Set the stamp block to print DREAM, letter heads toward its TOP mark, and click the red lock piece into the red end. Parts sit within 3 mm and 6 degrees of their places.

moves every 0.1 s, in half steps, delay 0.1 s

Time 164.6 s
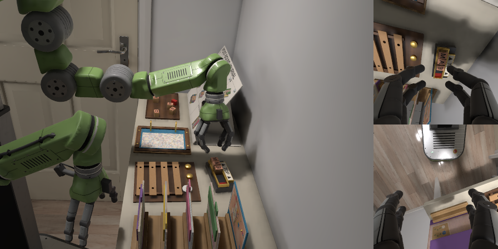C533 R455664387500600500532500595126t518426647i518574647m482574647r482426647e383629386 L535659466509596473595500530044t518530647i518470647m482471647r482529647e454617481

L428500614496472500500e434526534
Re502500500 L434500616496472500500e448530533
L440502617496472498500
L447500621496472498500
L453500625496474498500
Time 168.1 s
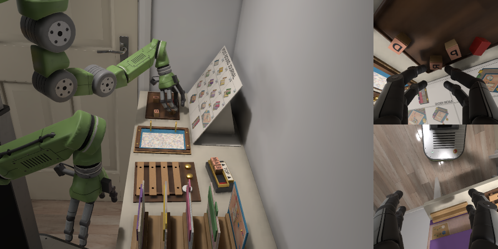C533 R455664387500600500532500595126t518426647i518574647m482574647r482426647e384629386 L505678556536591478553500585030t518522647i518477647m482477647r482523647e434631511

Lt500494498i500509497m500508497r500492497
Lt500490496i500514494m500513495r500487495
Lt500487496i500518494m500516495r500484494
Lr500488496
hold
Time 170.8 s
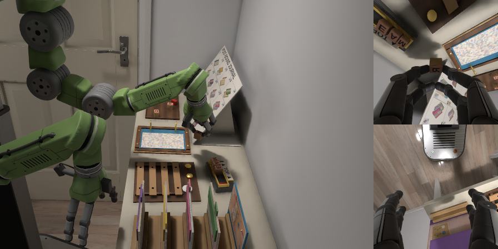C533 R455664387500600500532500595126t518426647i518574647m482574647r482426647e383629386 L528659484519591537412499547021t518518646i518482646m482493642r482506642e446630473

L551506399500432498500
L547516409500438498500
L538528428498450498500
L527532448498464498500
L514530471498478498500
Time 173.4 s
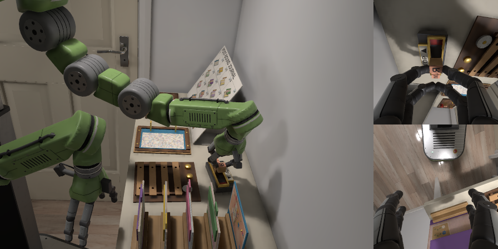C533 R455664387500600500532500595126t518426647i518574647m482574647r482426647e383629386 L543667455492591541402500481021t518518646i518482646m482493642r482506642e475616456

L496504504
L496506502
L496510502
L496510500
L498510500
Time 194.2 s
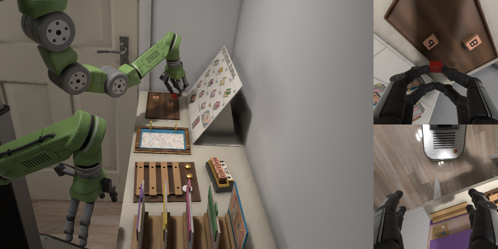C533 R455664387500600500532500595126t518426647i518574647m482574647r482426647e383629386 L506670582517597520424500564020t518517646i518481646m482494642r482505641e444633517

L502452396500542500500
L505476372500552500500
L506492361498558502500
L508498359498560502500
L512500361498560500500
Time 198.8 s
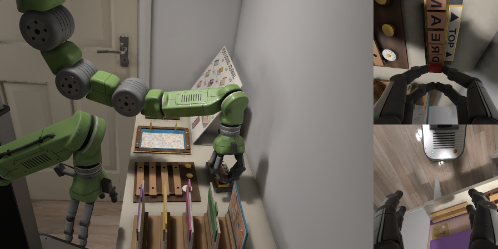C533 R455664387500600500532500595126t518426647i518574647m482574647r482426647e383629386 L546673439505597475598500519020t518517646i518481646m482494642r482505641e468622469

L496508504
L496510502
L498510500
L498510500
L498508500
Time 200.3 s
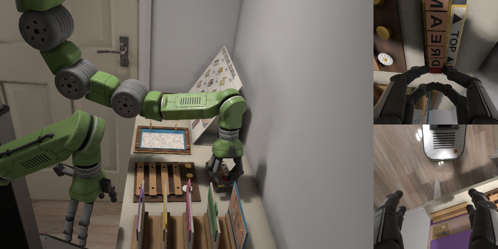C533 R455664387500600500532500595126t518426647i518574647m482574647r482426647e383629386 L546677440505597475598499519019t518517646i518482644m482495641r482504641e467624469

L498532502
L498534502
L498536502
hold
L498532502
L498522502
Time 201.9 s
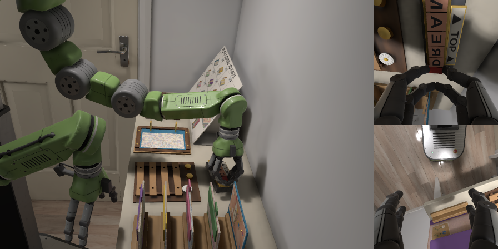C533 R455664387500600500532500595126t518426647i518574647m482574647r482426647e383629386 L546676440505597475598500519019t518517646i518482644m482495641r482504641e467624469

L498500500t500475488i500535482m500524485r500476485
Lt500494498i500510497m500507497r500494497
L498500500t500501500i500500501m500499500r500501500
Lt500501500i500499500
Lt500501500i500499500m500499500r500501500
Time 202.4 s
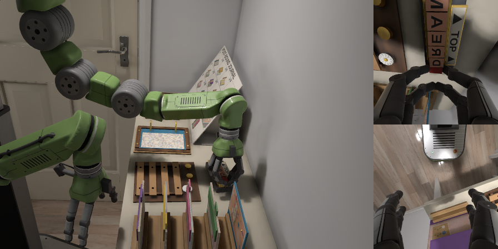C533 R455664387500600500532500595126t518426647i518574647m482574647r482426647e383629386 L546676440505597475598500519024t518519646i518480646m482493642r482506642e467624469

L498500500t500502500i500499500m500499500r500501500
Lt500505500i500495500m500491502r500509502
L498498500t500505500i500493501m500488503r500513503
L498490500i500495501m500487503r500514504
L498482498504500500500t500501500i500499501m500490503r500510503
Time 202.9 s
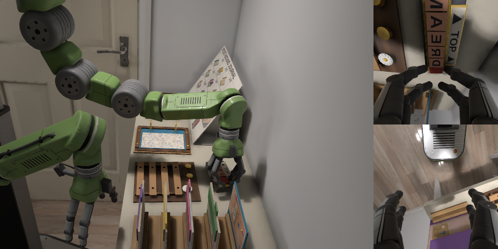C533 R455664387500600500532500595126t518426647i518574647m482574647r482426647e383629386 L546676440505597475598500519035t518525646i518474646m482482645r482517645e467624469

L498478494526500507500i500502500r500506502
L499478488549500511500i500502500r500504501
L499480488540500508500m500498500
hold
L496498500504500500500m500499500
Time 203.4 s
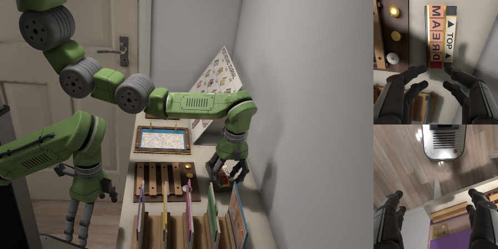C533 R456664387500600500532500595126t518426647i518574647m482574647r482426647e383629386 L546672439500600499598500519033t518525646i518475646m482476646r482524647e472615461

L496498502
hold
hold
Lt500498500i500502500m500502500r500497500
L498496498t500495500i500504500m500505500r500495500
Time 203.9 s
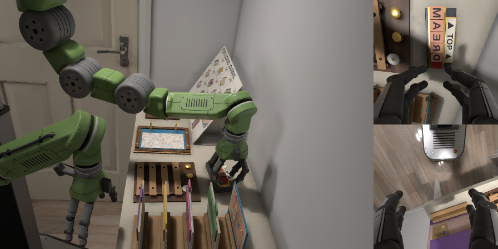C533 R455664387500600500532500595126t518426647i518574647m482574647r482426647e383629386 L546672439500600499598500519033t518525646i518476646m482476646r482524647e472615461

L498496500502500500500i500504500
Lt500495500i500504500m500505500r500495500
Lt500495500i500504500m500505500r500495500
Li500504500m500505500r500495500
Lt500495500i500504500m500505500r500495500
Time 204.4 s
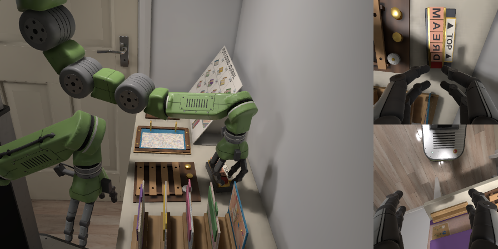C533 R455664387500600500532500595126t518426647i518574647m482574647r482426647e383629386 L546672439500600500598500519020t518517646i518481646m482482646r482517647e472615461

Lt500496500i500504500m500505500r500495500
Lt500495500i500504500m500505500r500495500
Lt500495500i500504500m500505500r500495500
Lt500496500i500504500m500505500r500495500
Lt500495500i500505500m500505500r500495500
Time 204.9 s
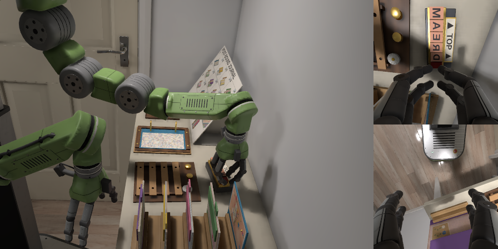C533 R455664387500600500532500595126t518426647i518574647m482574647r482426647e383629386 L546672439500600500598500519007t518510646i518487646m482490647r482510647e472615461

Lt500495500i500505500m500505500r500495500
Li500505500m500505500r500496500
L498504500t500497500i500505500
L498508500i500505500
L498506500t500495498i500507497m500508496r500491496
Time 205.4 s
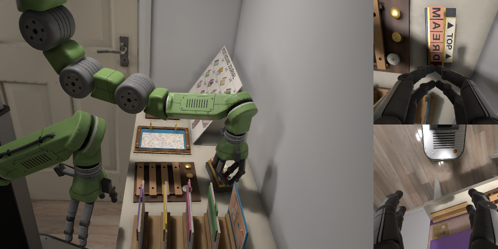C533 R455664387500600500532500595126t518426647i518574647m482574647r482426647e383629386 L546673439500600500598500519000t518506647i518492647m482493648r482507648e472615461

L498502500t500494498i500507497m500509496r500490496
Lt500496498i500505497m500507497r500493497
Lt500496498r500493497
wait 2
Li500505498m500506497
L498498502r500494497
hold
Lt500497498m500506497
hold
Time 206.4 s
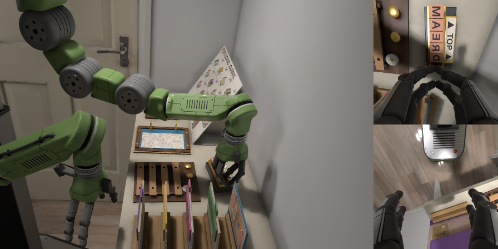C533 R455664387500600500532500595126t518426647i518574647m482574647r482426647e383629386 L546673439500600500598500519000t518505646i518492647m482494647r482506647e472615461

Li500504498m500505497
L496502500
L496506500r500495497
L496512500t500497499m500505498
L496516500498500500500
L496520500t500495498i500508497m500509496r500491496
L496530500t500489494i500517492m500518491r500482491
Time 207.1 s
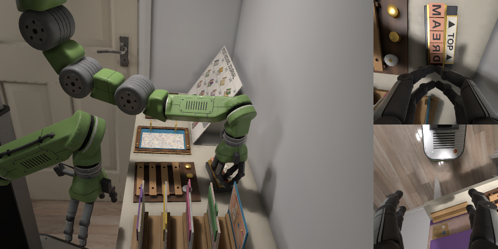C533 R455664387500600500532500595126t518426647i518574647m482574647r482426647e383629386 L546674439501600500598499519000t518505646i518492646m482494646r482506646e472616461

L496536500t500484491i500524487m500525486r500475486
L496538500
hold
Lt500485493
L494536502m500525486r500475486
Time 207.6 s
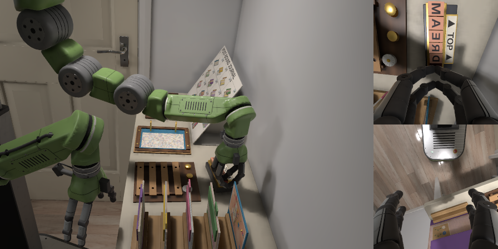C533 R455664387500600500532500595126t518426647i518574647m482574647r482426647e384629386 L547675439502600501598498519000t518502644i518492645m482495646r482505646e473616461

Li500524489
L494530502
L494520500
L494508500
L494496500
L494484502498500502500
L494474500
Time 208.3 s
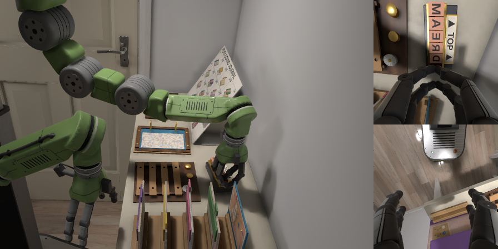C533 R456664387500600500532500595126t518426647i518574647m482574647r482426647e384629386 L546675439500600500598500519000t518503645i518493646m482495646r482505646e472616461

L496474500i500524487
hold
hold
hold
hold
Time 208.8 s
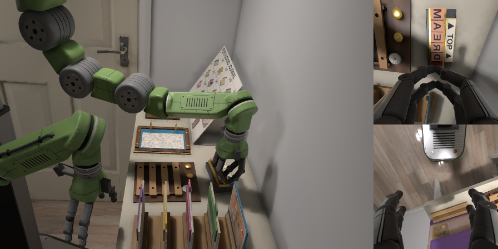C533 R455664387500600500532500595126t518426647i518574647m482574647r482426647e383629386 L546671439500600500598500519000t518503646i518493646m482495646r482505646e472614461

hold
L496480500t500488493i500519490m500520489r500479489
L496460500t500498497i500508495m500509494r500491494
L496434500t500518501i500487500m500486500r500514500
L490418503t500529501i500472501m500471501r500529501
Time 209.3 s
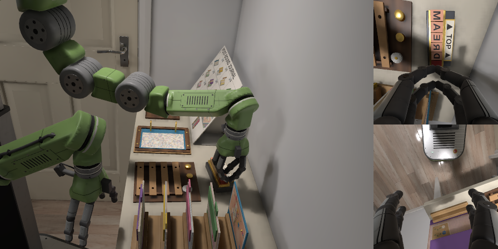C533 R455664387500600500532500595126t518426647i518574647m482574647r482426647e383629386 L546668439500600500598500519000t518504646i518493646m482495646r482505646e472613461

L470408508t500529501i500471502m500470501r500530501
L447414515t500518500m500479501
L421434520t500506500i500491500r500509500
L405458525i500497500
L401480525
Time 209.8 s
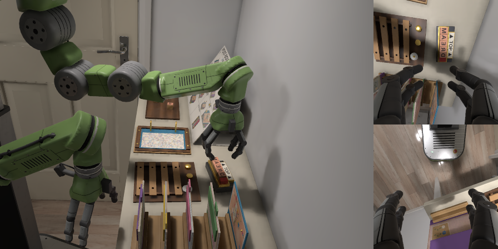C533 R455664387500600500532500595126t518426647i518574647m482574647r482426647e383629386 L534647442501600500598499519054t518535647i518465647m482465647r482535647e461606464

L409494525i500501500m500501500r500499500
L427500520
L445502513t500499500
L466502508
L482502505e490510503
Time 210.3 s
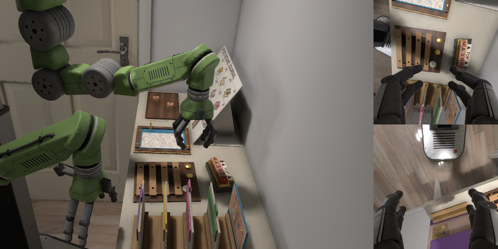C533 R455664387500600500532500595126t518426647i518574647m482574647r482426647e384629386 L516645447501600500598499519053t518535647i518465647m482466647r482535647e446608469

Le500508500
L496500500500500500500
hold
hold
hold
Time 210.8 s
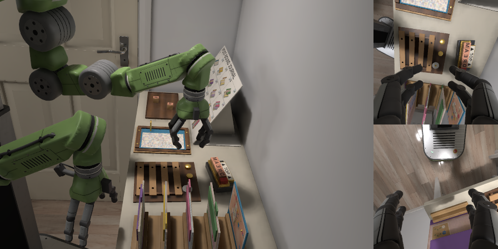C533 R455664387500600500532500595126t518426647i518574647m482574647r482426647e384629386 L515645447500600500598500519053t518534647i518466647m482466647r482535647e445609469

hold
hold
hold
hold
hold
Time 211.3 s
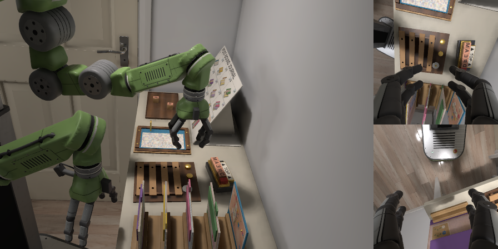C533 R455664387500600500532500595126t518426647i518574647m482574647r482426647e384629386 L515645447500600500598500519053t518534647i518466647m482466647r482535647e445609469

hold
hold
hold
hold
hold
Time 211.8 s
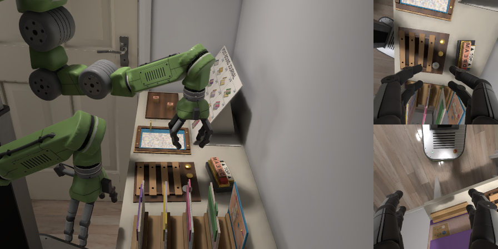C533 R455664387500600500532500595126t518426647i518574647m482574647r482426647e384629386 L515645447500600500598500519053t518534647i518466647m482466647r482535647e445609469

done
